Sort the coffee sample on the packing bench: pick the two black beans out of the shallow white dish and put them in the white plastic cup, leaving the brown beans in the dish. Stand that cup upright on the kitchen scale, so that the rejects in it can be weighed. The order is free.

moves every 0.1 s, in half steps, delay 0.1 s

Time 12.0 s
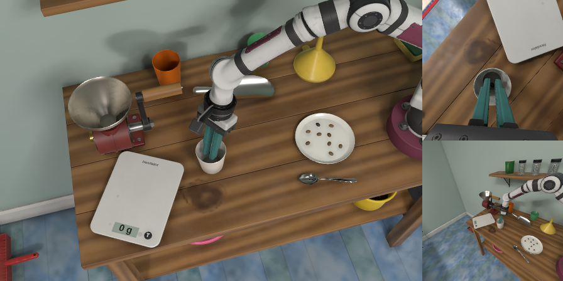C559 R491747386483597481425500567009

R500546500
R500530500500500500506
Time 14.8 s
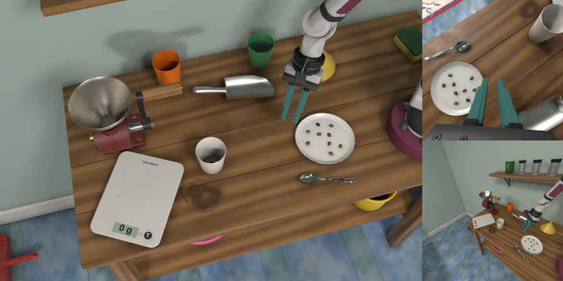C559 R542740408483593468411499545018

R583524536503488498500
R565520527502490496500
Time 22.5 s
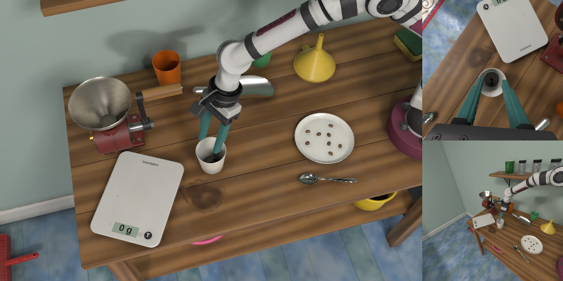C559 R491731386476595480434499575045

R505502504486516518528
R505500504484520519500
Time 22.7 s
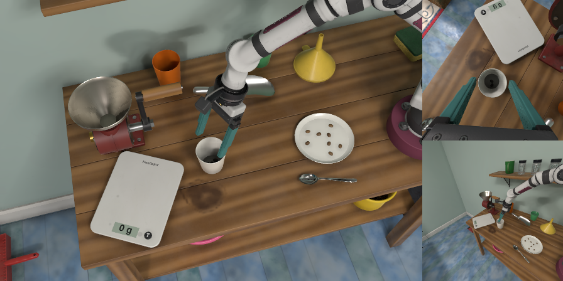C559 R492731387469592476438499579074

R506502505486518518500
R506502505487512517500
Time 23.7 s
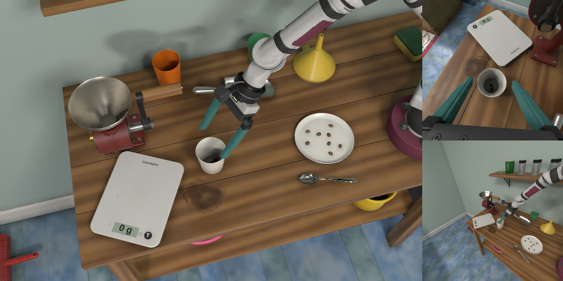C559 R493732388452583471449500586080

R494522495
R487534492
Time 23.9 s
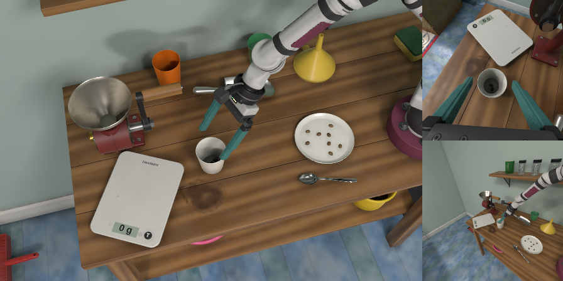C559 R493733388452583471449500586080

R483542490
R486544491
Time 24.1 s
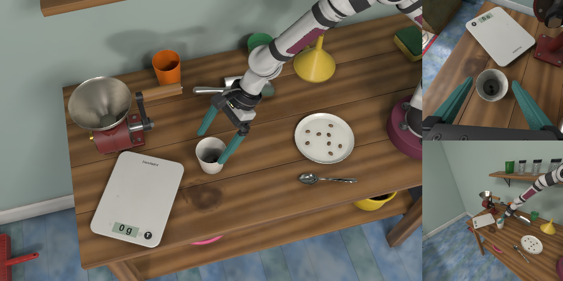C559 R491737387452583471449500586080

R487540492
R488530494
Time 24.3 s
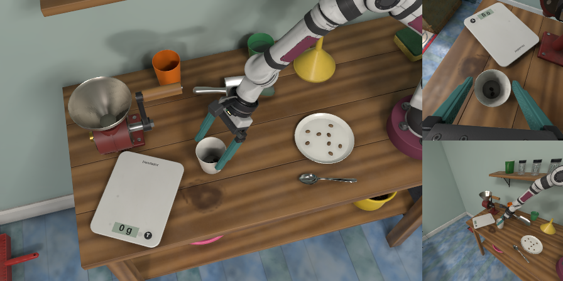C559 R490742386452583471449501586080

R491520494
R495512496
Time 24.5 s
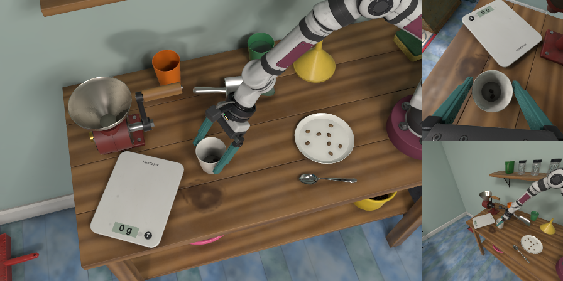C559 R488746385452583471449500586080

hold
hold
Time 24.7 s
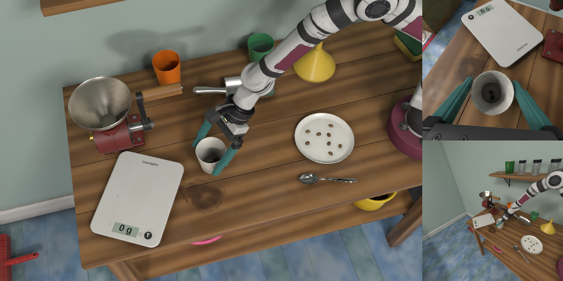C559 R488747385452583471449500586080

R500498500500500500497
hold
hold
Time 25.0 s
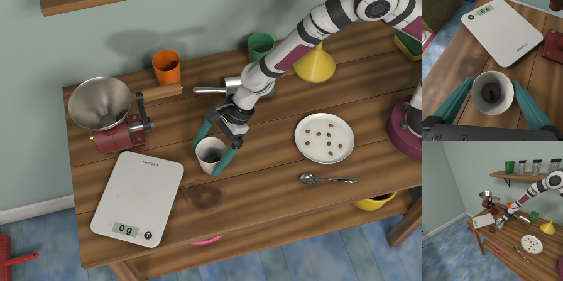C559 R488746385452583471449500586080

R500500500500500500497
hold
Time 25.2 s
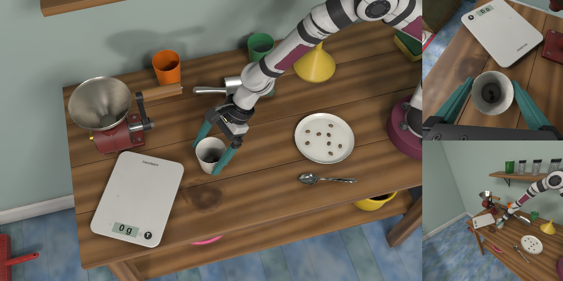C559 R488746385452583471449500586077

R500500500500500500497
hold
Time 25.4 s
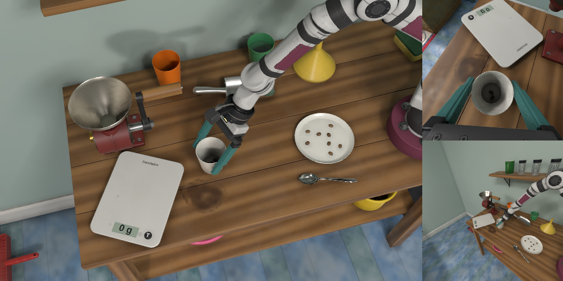C559 R488746385452583471449500586071

R500500500500500500497
hold
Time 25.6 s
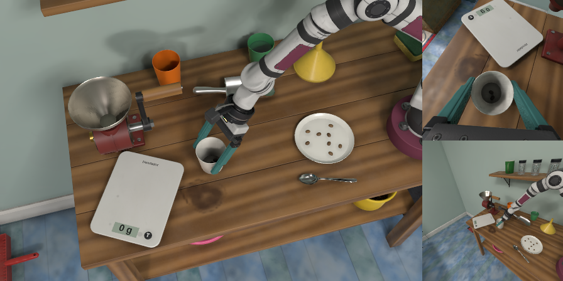C559 R488746385452583471449500586071

hold
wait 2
R500486500
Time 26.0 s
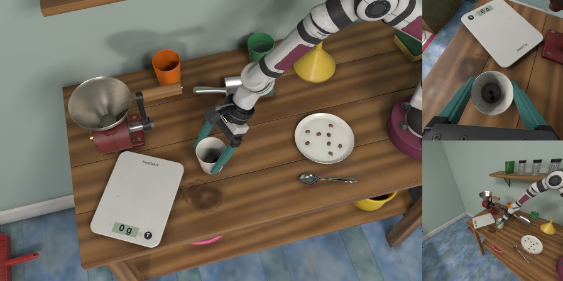C559 R488746385452583471449500586070

R500470500
R496458495
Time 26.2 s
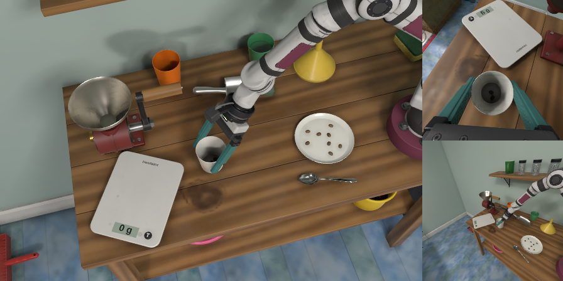C559 R488744385452583471449500586070

R488456487
R474464472
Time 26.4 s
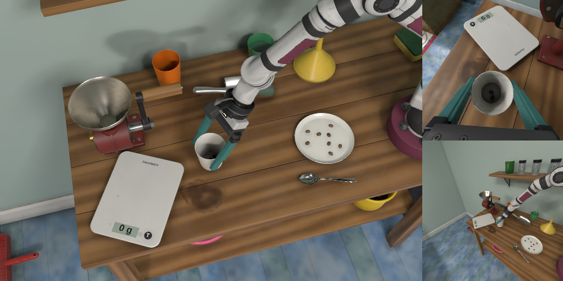C559 R487738383452583471449500586070

R459478458500502500500
R444490454500506500500
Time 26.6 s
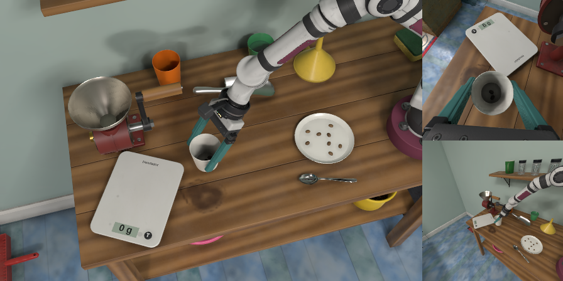C559 R482736379452583472449500586070

R432500455500510500500
R426504457500514503500
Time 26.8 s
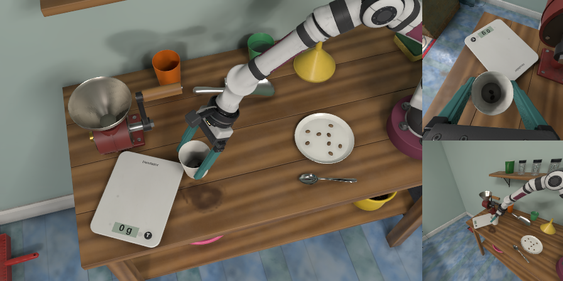C559 R475736374452583474452500588070

R424506457500514503500
R421508456498512501500
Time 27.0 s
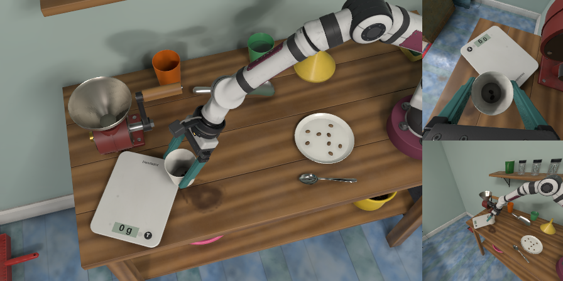C559 R469736371450583476456500590070

R422510458498512501500
R435508466
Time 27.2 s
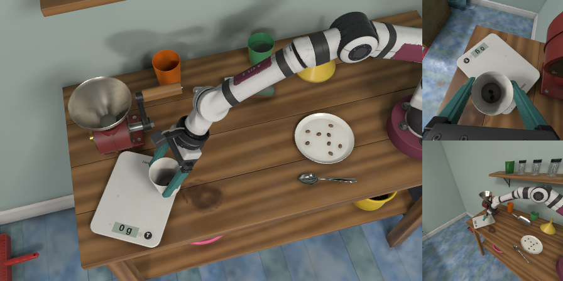C559 R460737366450584478460500592070

R451506474500504503500
R468504484
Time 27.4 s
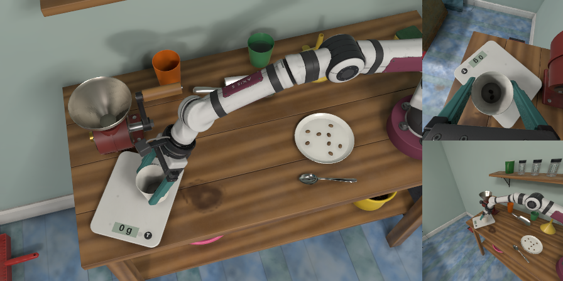C559 R454738363449584479462500593070

R481502491
hold
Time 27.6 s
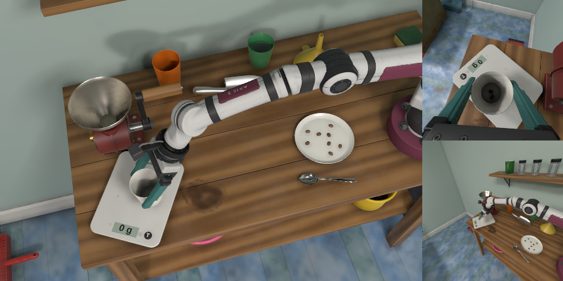C559 R451738362449583480463500593070

hold
hold
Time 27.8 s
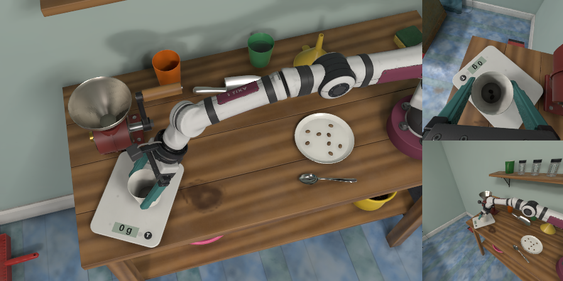C559 R451738362448583479463500593070

R500508500
R500516500
R500520500
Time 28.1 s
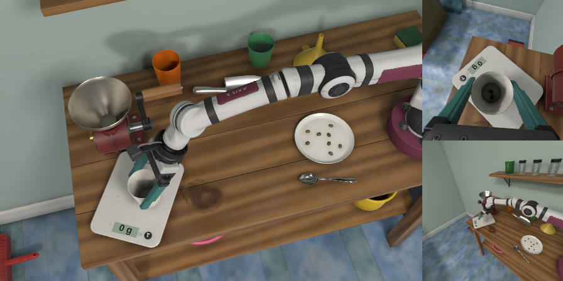C559 R451739362448583479463500593070

R499518498
hold
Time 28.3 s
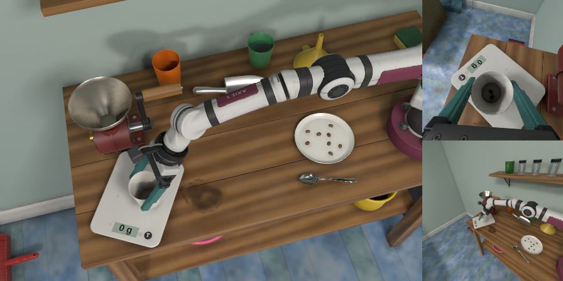C559 R451741362448583479463500593070

R500504500500500500510
hold
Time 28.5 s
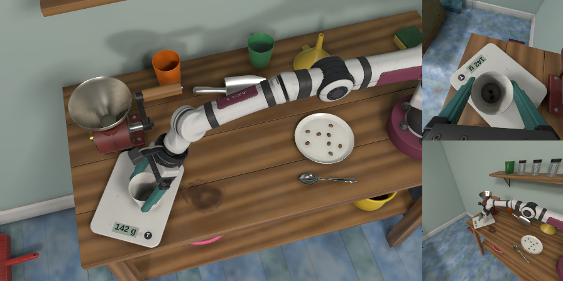C559 R450742361448583479463500593070

hold
hold
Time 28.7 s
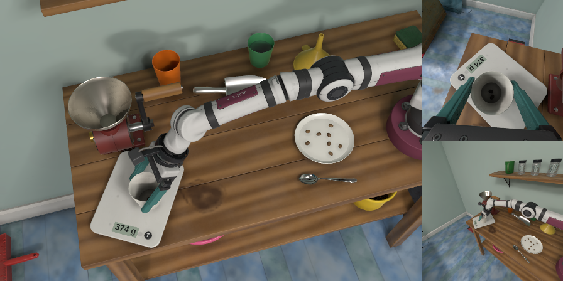C559 R450742361448583479463500593080

hold
hold
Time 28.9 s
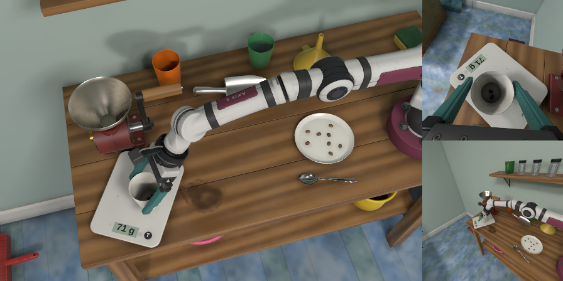C559 R450742361448583479463500593080

R504486502
R511472505
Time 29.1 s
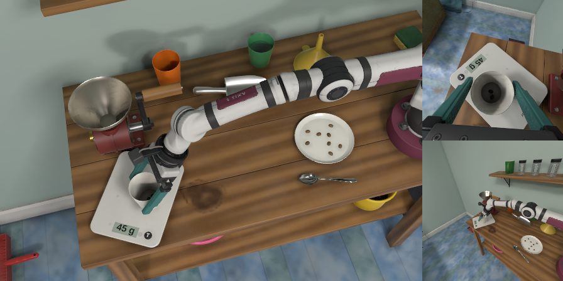C559 R450742361448583479463500593080

R518454507
R524436509
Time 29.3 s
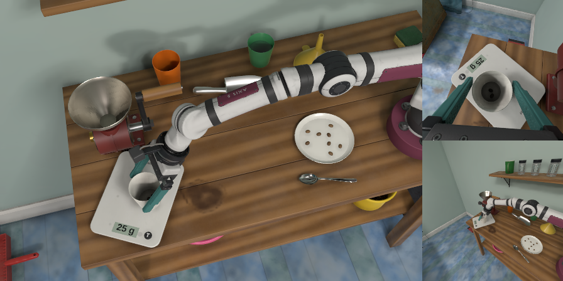C559 R452738362448583479463500593080

R533428508502500496500
R544428505503500490500
